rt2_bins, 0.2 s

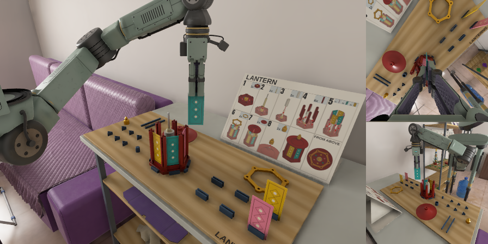R 651 -227 285, -1 -2 -100, -79 -61 1, 2. Base. Camera 147 -607 480, 69 59 -43, 65 -76 0

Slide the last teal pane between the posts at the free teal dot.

0 124 165 129 129 128 153 255 128 128 128
